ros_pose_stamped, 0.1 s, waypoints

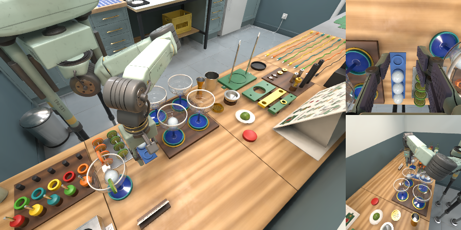R 627 -58 143, 0 0 -100, -25 -97 0, 46. Base. Camera 872 -185 605, -46 49 -74, 76 64 -5
pose: {position: {x: 0.6271, y: -0.0579, z: 0.1433}, orientation: {x: -0.992, y: 0.127, z: -0.002, w: 0.001}}
gripper: {position: 0.0459}
base: {forward: 0.0000, left: 0.0000, turn_left: 0.000}

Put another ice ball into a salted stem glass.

pose: {position: {x: 0.6271, y: -0.0578, z: 0.1434}, orientation: {x: -0.992, y: 0.127, z: -0.002, w: 0.000}}
base: {forward: -0.0736, left: 0.0327, turn_left: 0.000}
